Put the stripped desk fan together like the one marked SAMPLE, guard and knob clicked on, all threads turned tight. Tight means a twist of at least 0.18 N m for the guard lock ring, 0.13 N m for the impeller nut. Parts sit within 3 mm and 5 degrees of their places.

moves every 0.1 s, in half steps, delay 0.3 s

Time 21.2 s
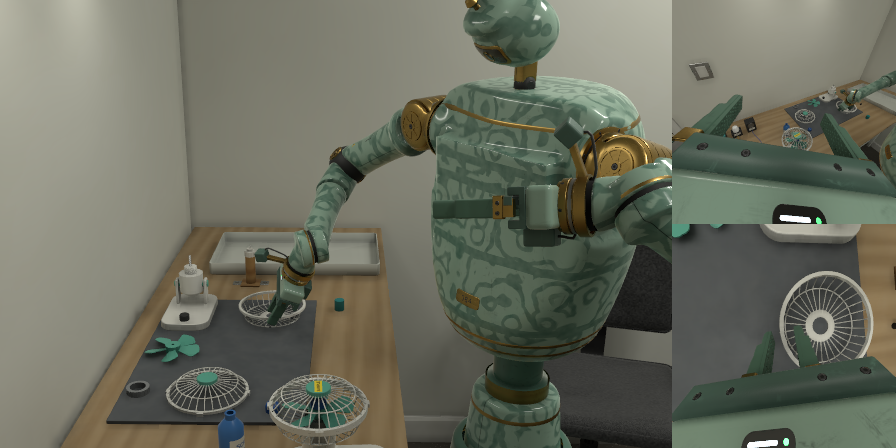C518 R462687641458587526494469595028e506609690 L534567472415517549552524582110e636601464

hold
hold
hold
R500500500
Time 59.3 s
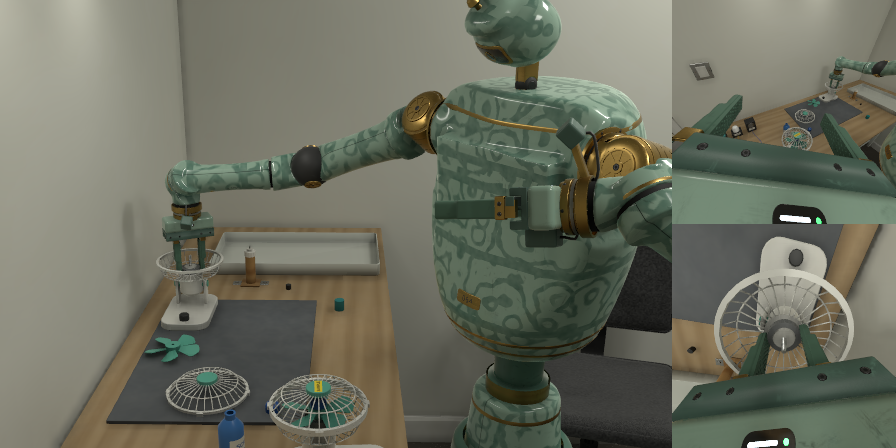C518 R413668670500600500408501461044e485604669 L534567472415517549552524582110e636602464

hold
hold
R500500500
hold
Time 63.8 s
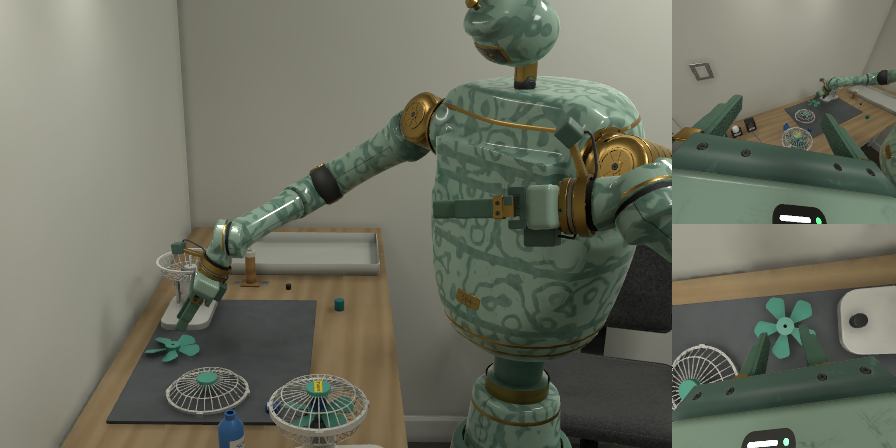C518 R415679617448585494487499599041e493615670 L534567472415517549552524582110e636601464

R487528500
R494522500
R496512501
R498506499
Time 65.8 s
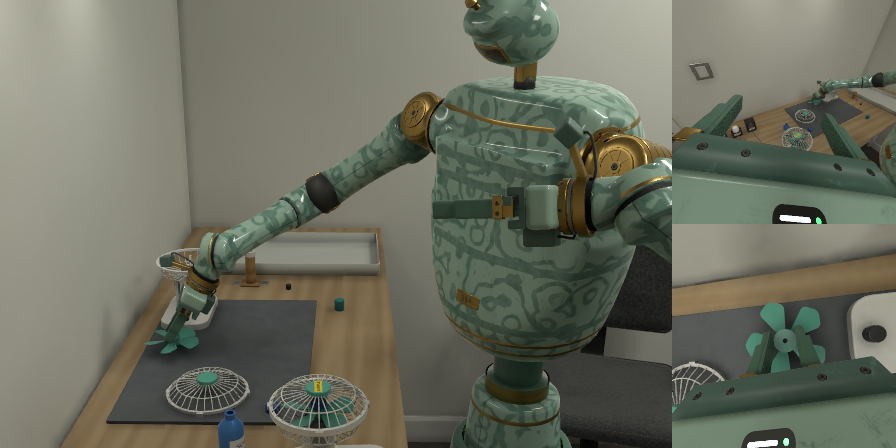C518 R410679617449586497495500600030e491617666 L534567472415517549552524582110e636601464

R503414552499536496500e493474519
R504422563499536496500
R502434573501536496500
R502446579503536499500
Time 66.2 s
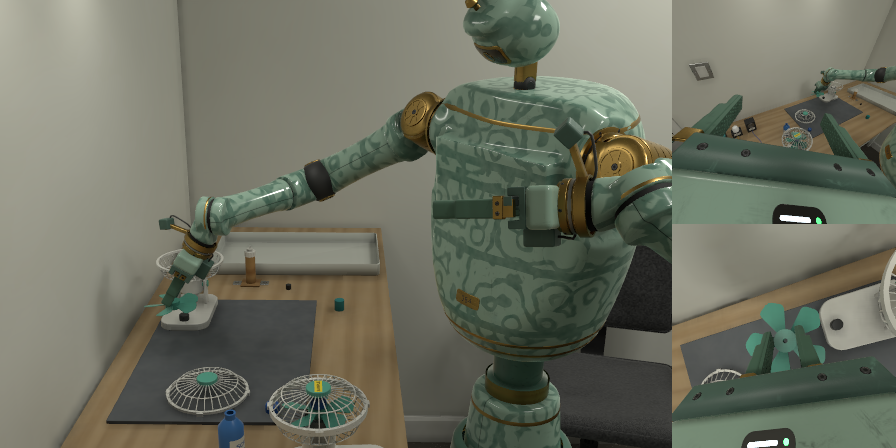C518 R410662624452587507516501599030e489610670 L533567472415517549552524582110e636602464

R503458588502536501500
R505468595502538501500
R506478599501536503500
R506490599503534503500
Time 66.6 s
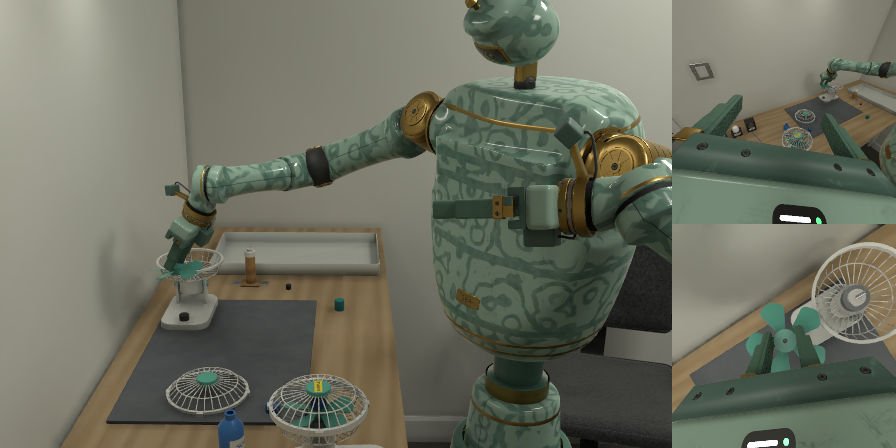C518 R411649643457588521544500590030e490603677 L533567472415517549552524582110e636601464

R504500592503530503500
R504508580503526503500
R504516561503518503500
R502520543501512503500
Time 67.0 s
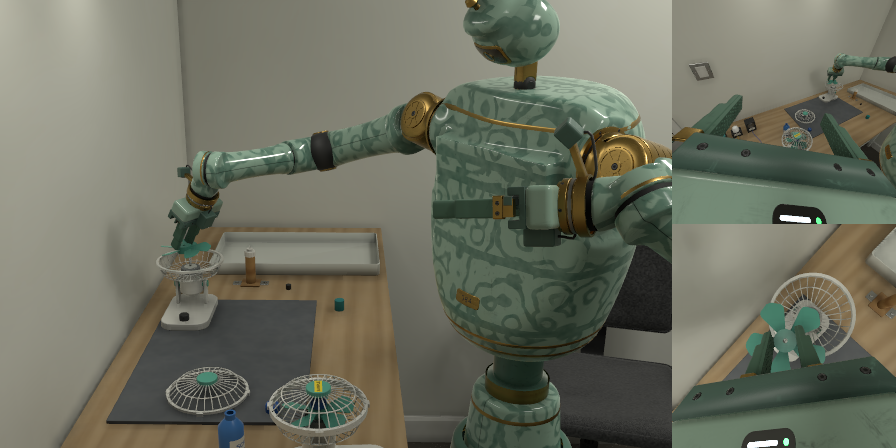C518 R412648663461586532564500577030e493597685 L534567472415517549552524582110e636601464

R500518523499508502500
R501514509
R502508501502502501500
hold
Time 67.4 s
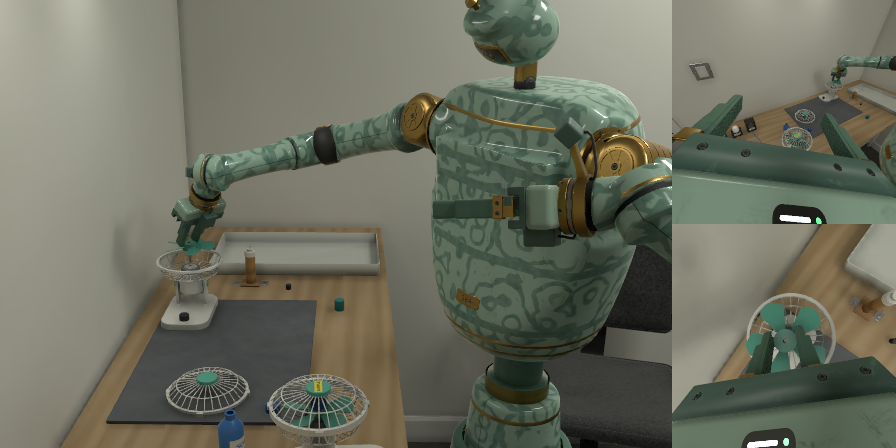C518 R412651671463586536570500571030e494595687 L534567472415517549552524582110e636601464

R500498500500500500500
hold
hold
hold
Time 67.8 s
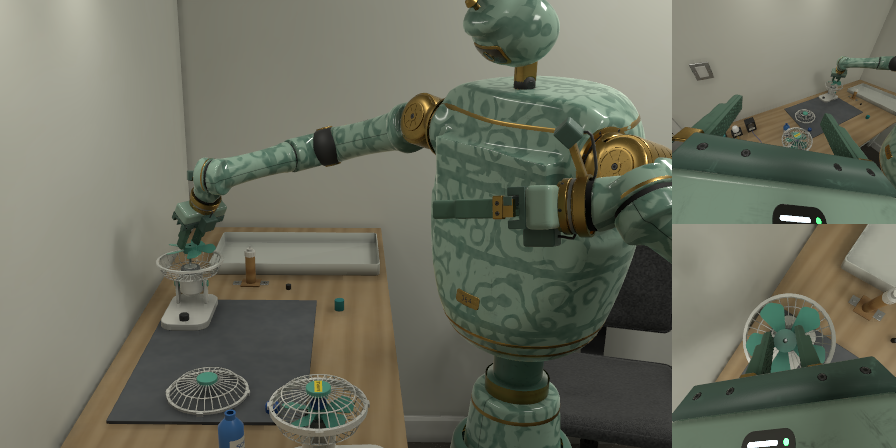C518 R412653671463585537571500571030e494596687 L533567472415517549552524582110e636601464

hold
R500502500
R500506500
R500510500
R500512500
R500512500
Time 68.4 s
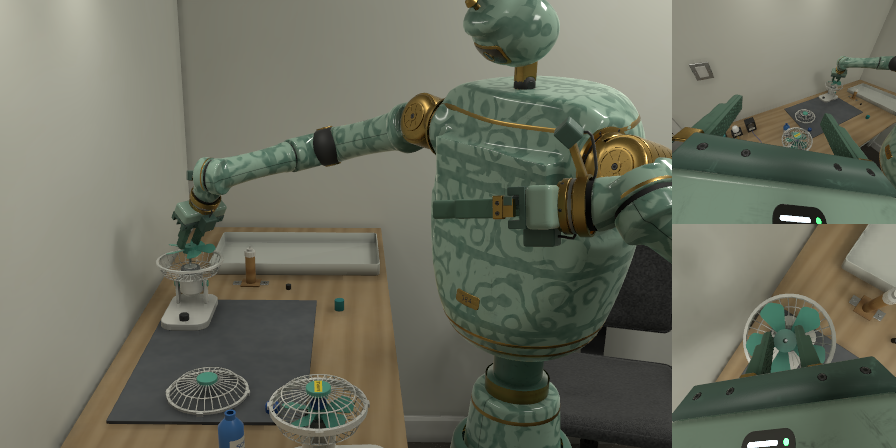C518 R412653671463585537571500571030e494596687 L534567472415517549552524582110e636601464

R500512500
R500512500
R500512500
R502510501
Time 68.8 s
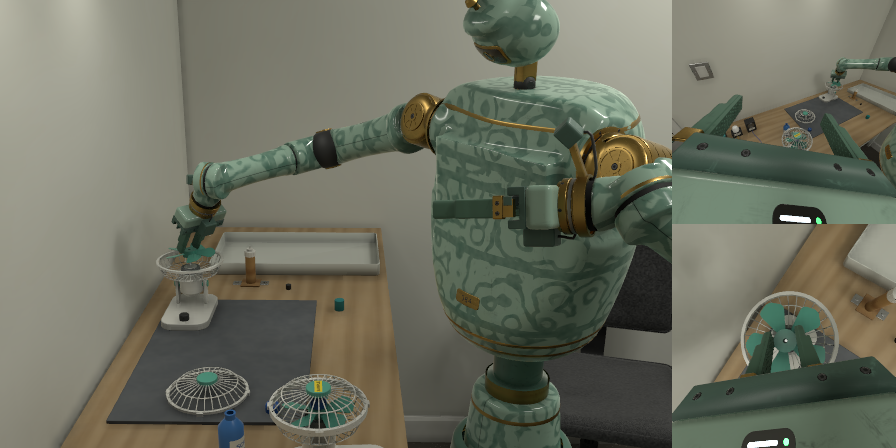C518 R412656671463585537571500571030e494597686 L534567472415517549552524582110e636601464

R502510501
R500510500
R500512500
R500510500
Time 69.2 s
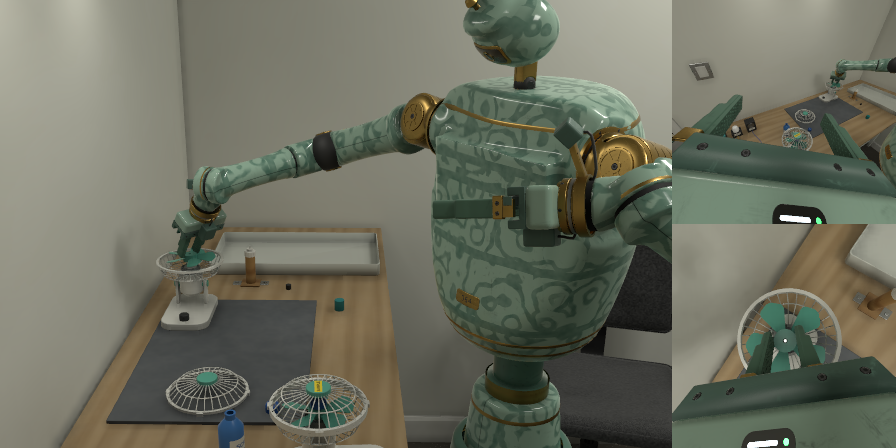C518 R412659671463585537571500571030e494599686 L534567472415517549552524582110e636601464

R502510501
R502510501
hold
hold
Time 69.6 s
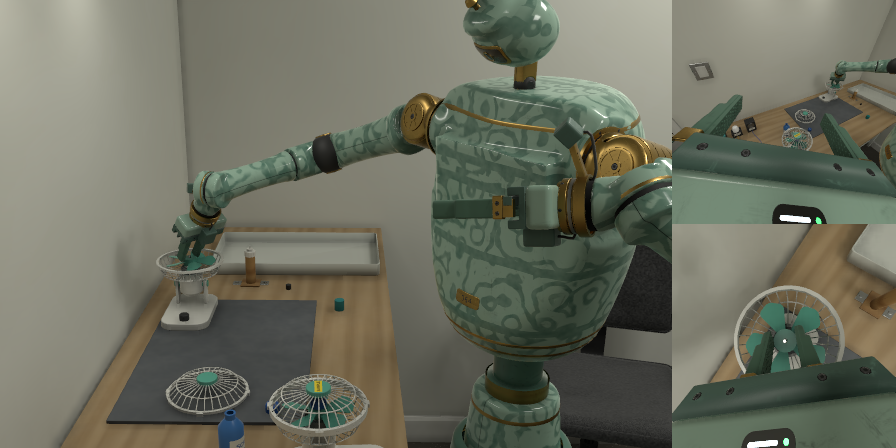C518 R412661671463585537571500571030e495600685 L533567472415517549552524582110e636601464

hold
hold
R500498500500500500511
hold
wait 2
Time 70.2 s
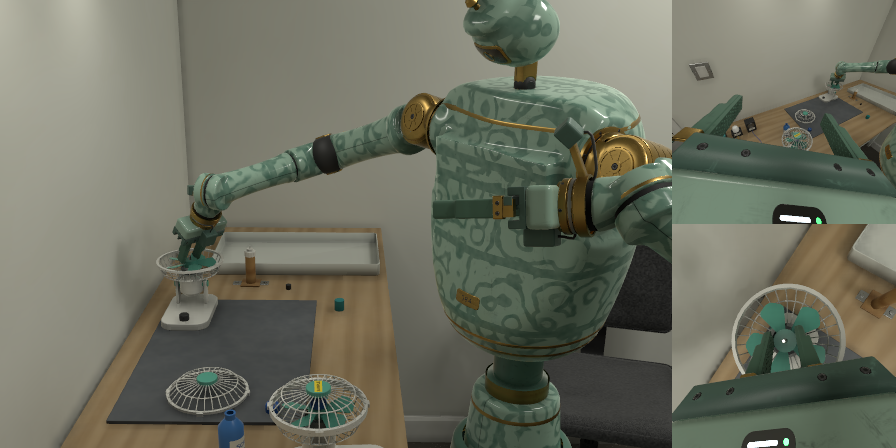C518 R412661671463585537571500571039e495600685 L534567472415517549552524582110e636601464

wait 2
R503476499500498500500
R507454492501496498500
R523450472499490496500
R537462447498484495500
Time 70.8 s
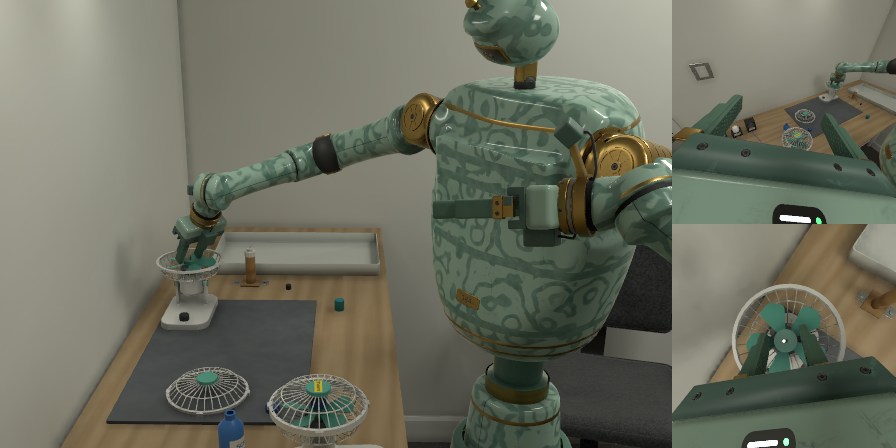C518 R412658671463585537570500571041e495599686 L533567472415517549552524582110e636601464

R549476426498478495500
R557490410496474492500
R561502405496472492500
R561508403496470492500
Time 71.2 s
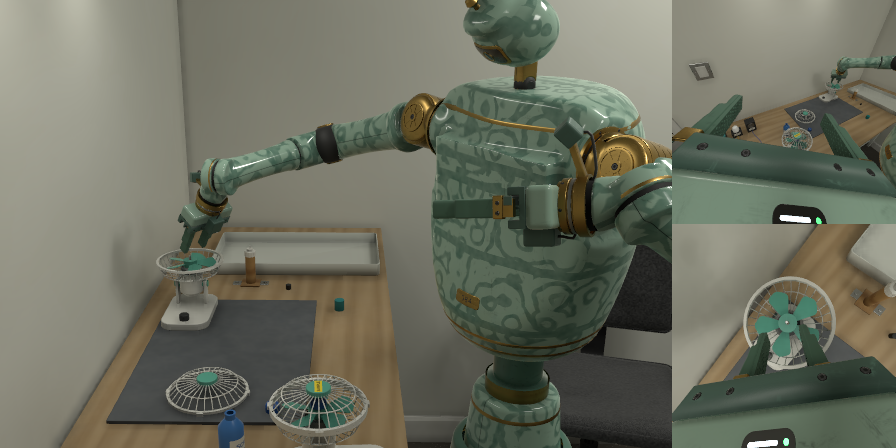C518 R419651661461587532562499578041e495594689 L534567472415517549552524582110e636601464

R561512403498468493500
R561514405498466495500
R560516402495464496500
R559518404497464497500e498546474
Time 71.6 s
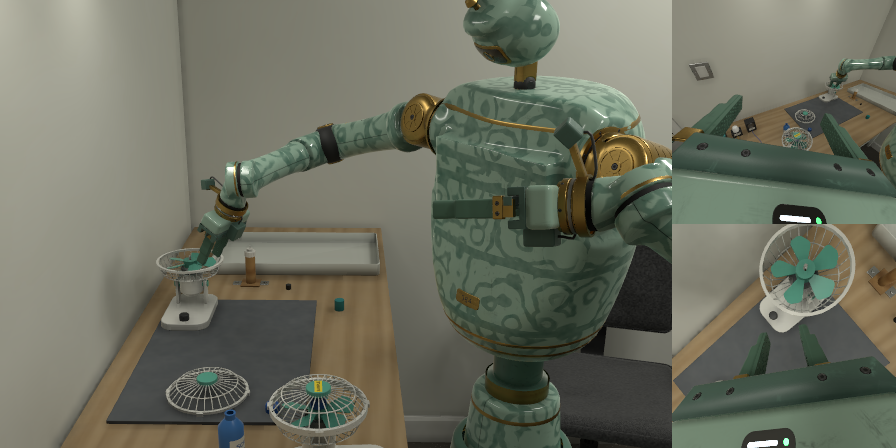C518 R431652641460589522544498590041e495596688 L534567472415517549552524582110e636601464

R557520403497464497500e500554468
R560522402496464499500
R557522403497464501500
R556526405497464501500
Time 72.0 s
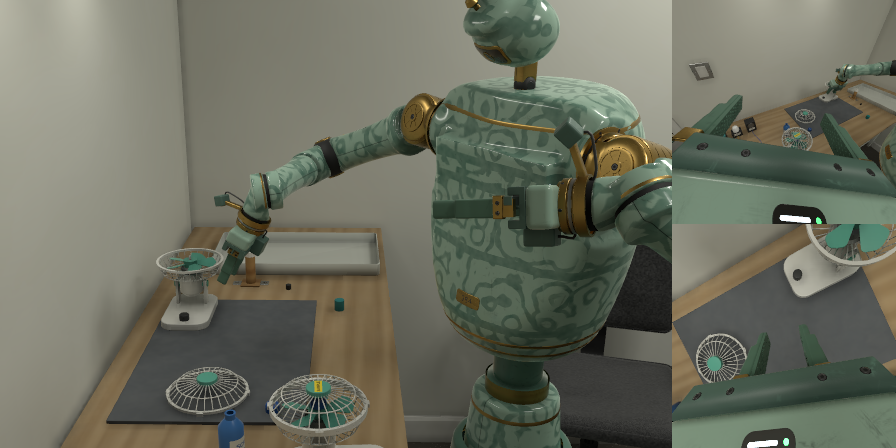C518 R444656620458590509519499598041e495605682 L534567472415517549552524582110e636602463

R554526405497464503500
R554526405497464503500
R554530405498466506500
R553532404498468506500
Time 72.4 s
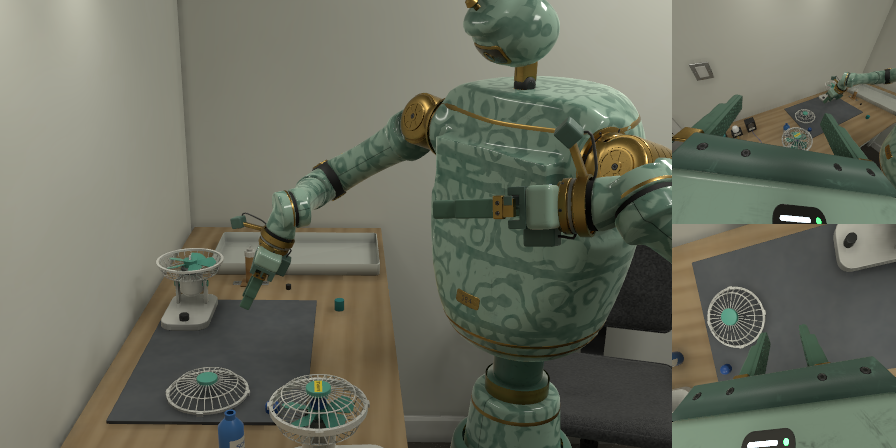C518 R457662597456590494489501599041e495616673 L533567472415517549552524582110e636601464

R552534406498470506500
R549536409498472506500
R542538415497474508500
R532536426498478506500
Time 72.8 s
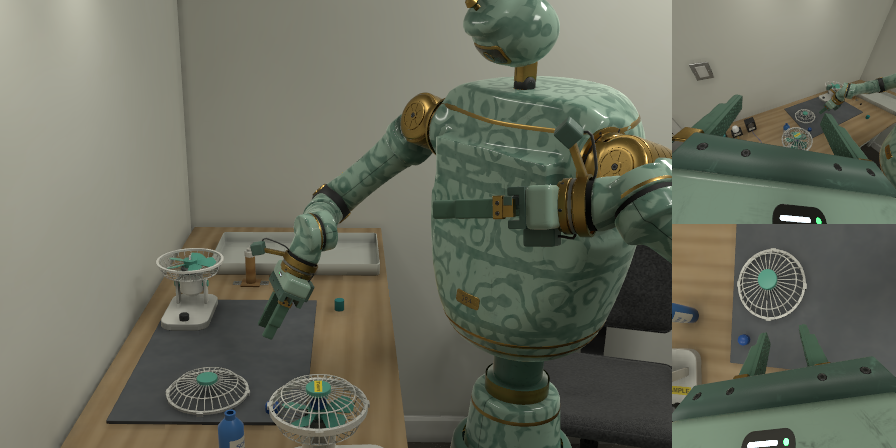C518 R467668580455588484469501595041e497626660 L534567472415517549552524582110e636601464

R522534444498484506500
R512532460499488504500
R502524475499492502500
R498516487
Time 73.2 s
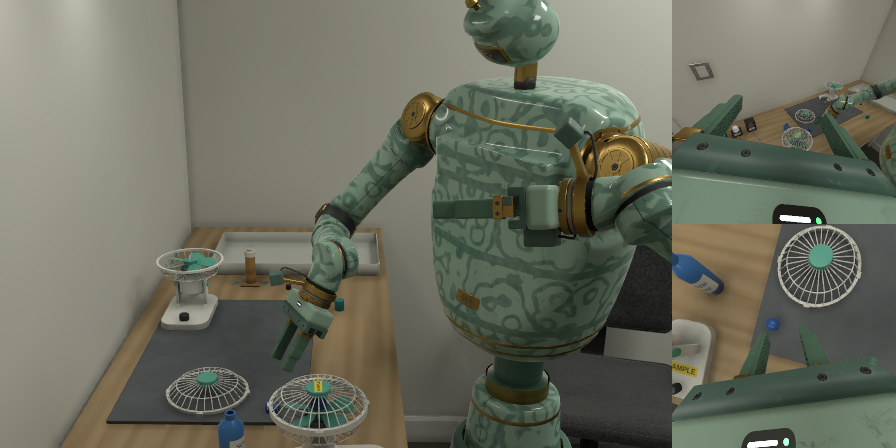C518 R474675564454586476454500589041e499632649 L534567472415517549552524582110e636601464

R498508495
hold
hold
hold
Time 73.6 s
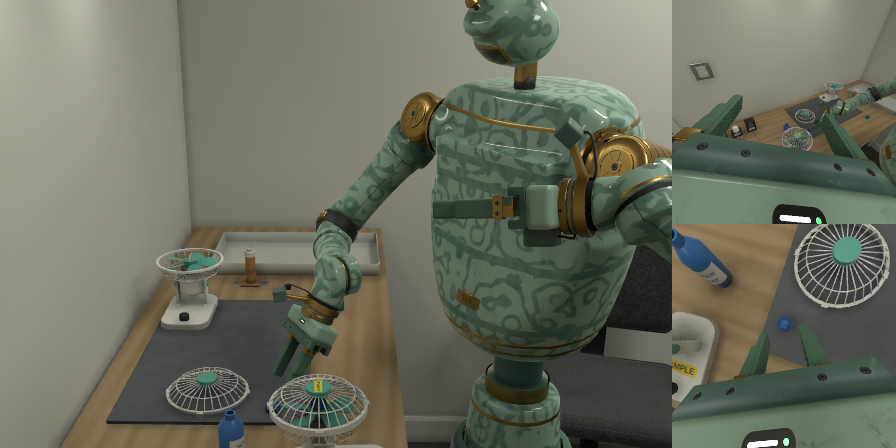C518 R474679560454585475451500587041e499633647 L534567472415517549552524582110e636601464

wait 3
R501500503
hold
hold
R500500500
hold
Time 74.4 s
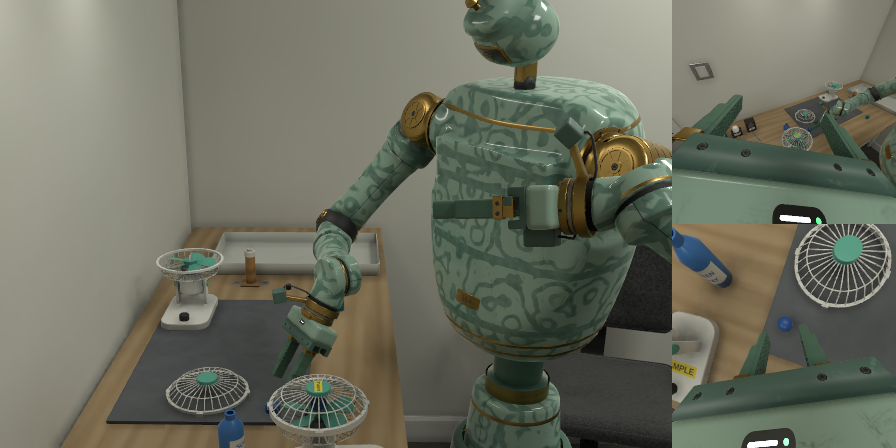C518 R474679560454585475451500587041e499633647 L534567472415517549552524582110e636601464

R498502499499500502496
R493512495
R486526493
R481534489
R479538488
R484534492
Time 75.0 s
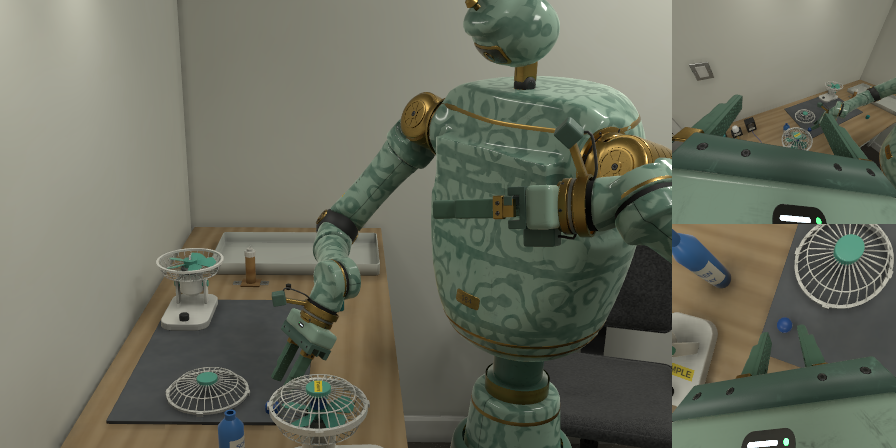C518 R472683559454585474451499587037e499633646 L534567472415517549552524582110e636601464

R489528494
R495518496
R496512499
hold
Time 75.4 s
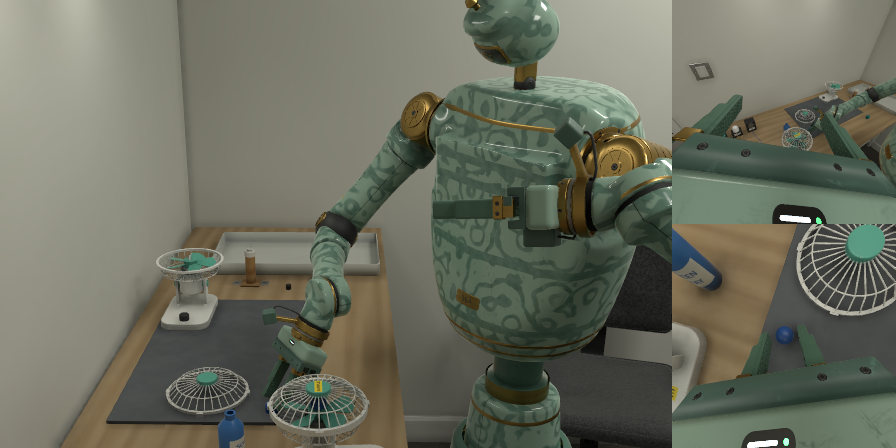C518 R469690557454585474451499587037e499633643 L534567472415517549552524582110e636601464

hold
hold
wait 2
R500500500500500500462
hold
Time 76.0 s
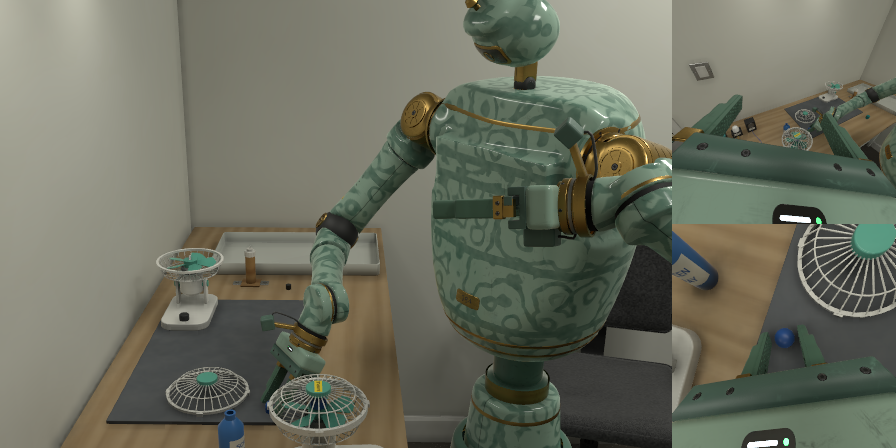C518 R469691557454585474451500587038e499633643 L534567472415517549552524582110e636601464

hold
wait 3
R497478508500502500500
R492454516501506498500
R482442538499514496500e493490527
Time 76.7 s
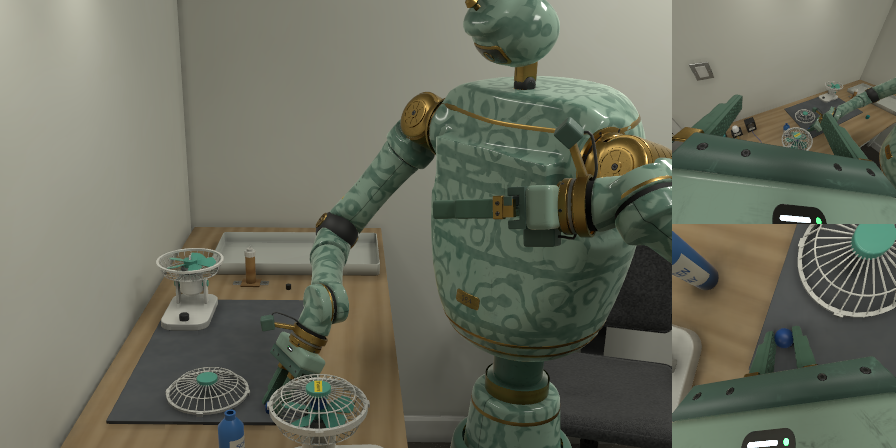C518 R469691557454585474451500587024e499633643 L534567472415517549552524582110e636601464

R470440562500520494500e492484542
R461444582501524492500
R456448589503528492500
R455454592503530492500
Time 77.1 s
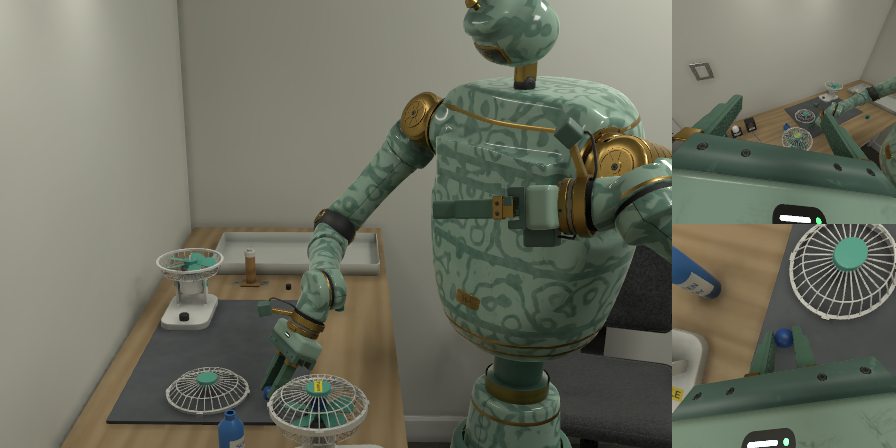C518 R466682563454586477457501590024e497631649 L534567472415517549552524582110e636602464

R453458594503532492500
R452460595502532494500
R454462596502534494500
R454464596503534497500
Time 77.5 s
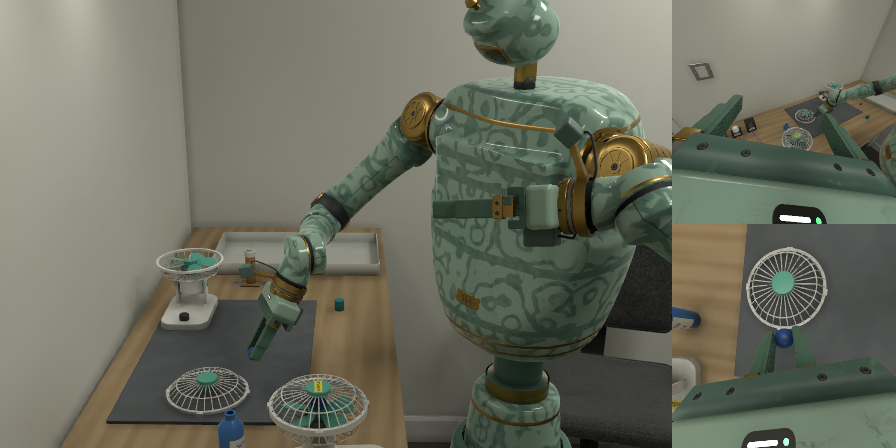C518 R457672581455588487476502597024e494624661 L534567472415517549552524582110e636602464

R451466597503536497500
R453468598503536497500
R453468598503536499500
R453468598504536501500e502462537
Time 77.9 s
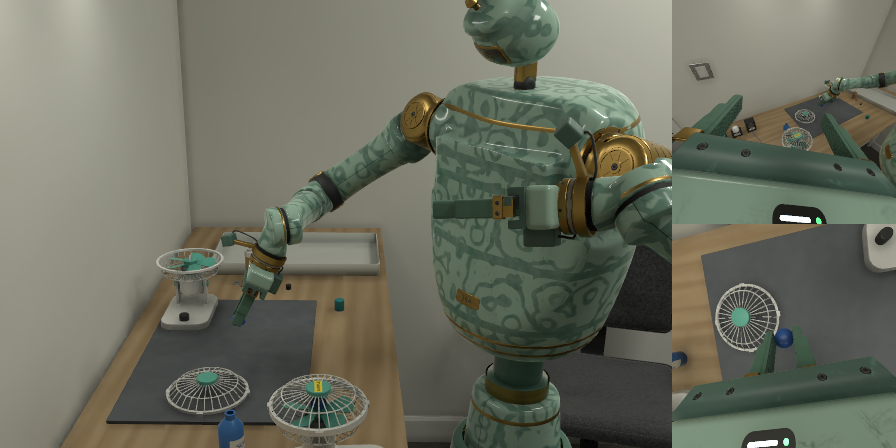C518 R446664601456590499500501600024e493614672 L534567472415517549552524582110e636602464

R454470596504534501500
R451474599503534503500
R451474599502534505500
R452476600504534506500
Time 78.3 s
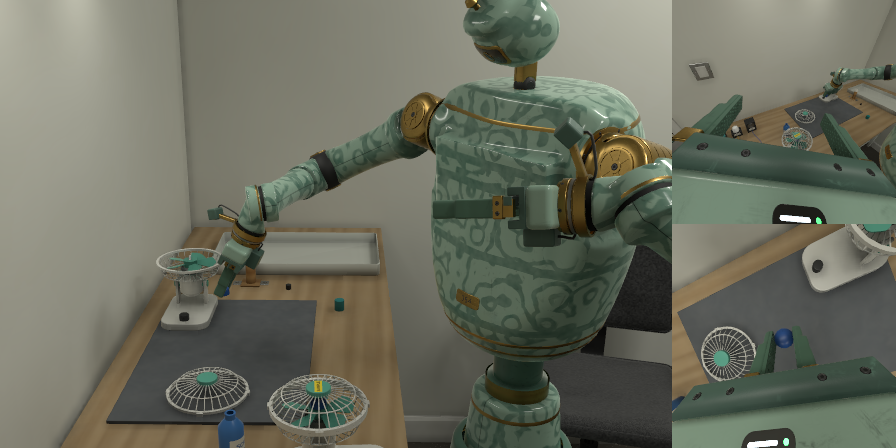C518 R436658622459590512527499596024e493605680 L534567472415517549552524582110e636602464

R452478600504532506500
R453482598504530506500
R454486596504528508500
R458492589502524507500
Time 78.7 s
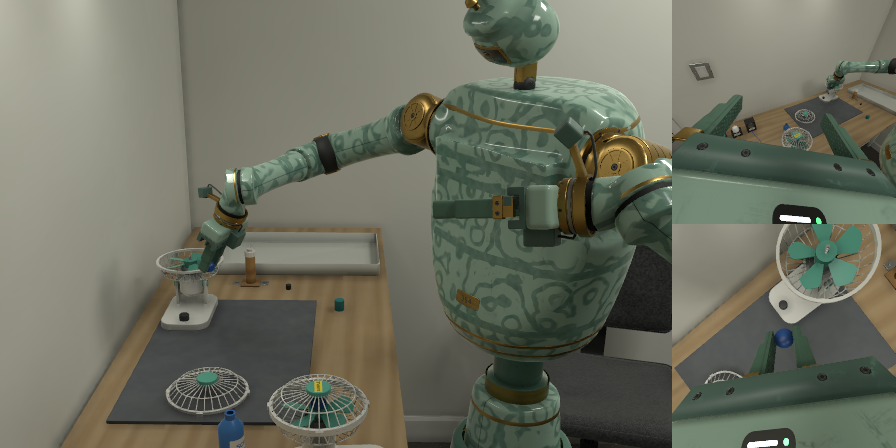C518 R426653643461589525549498587024e494597686 L534567472415517549552524582110e636602463

R462500578502520505500
R471508560502516505500
R479516541502512505500
R490518524
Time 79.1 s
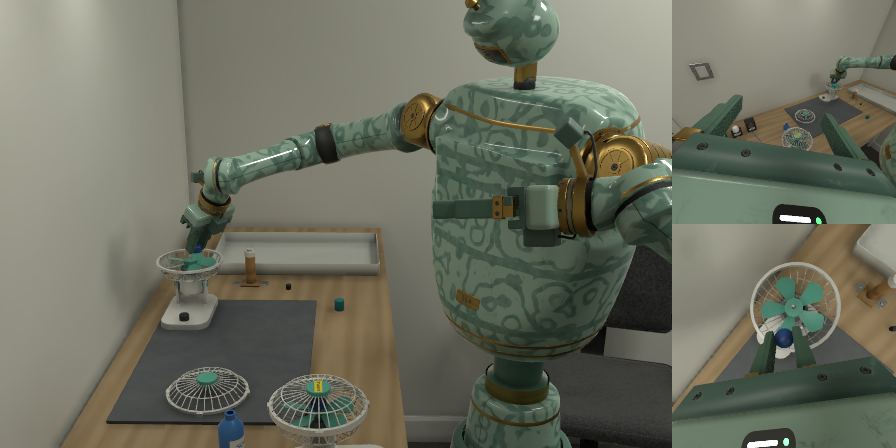C518 R415651665463586535567499575024e494594688 L534567472415517549552524582110e636602463

R497516509501502503500
R499510502
hold
hold
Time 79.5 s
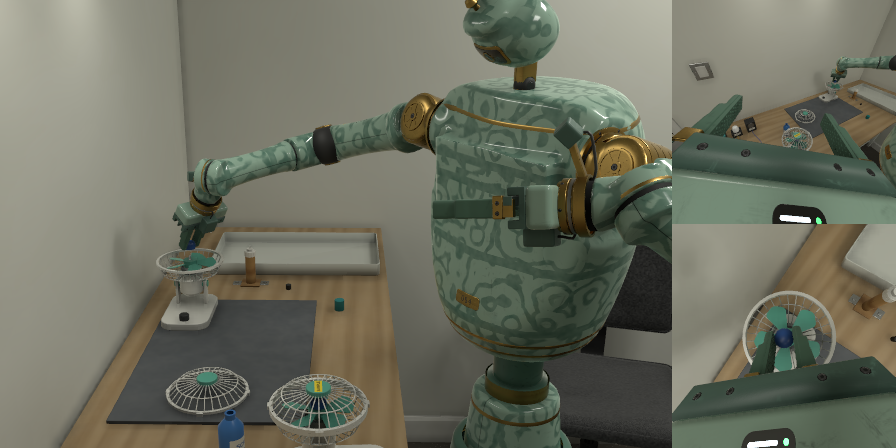C518 R412654671463585538571500571024e494596687 L533567472415517549552524582110e636602463

hold
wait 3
R500506500
R500514500
R501516498
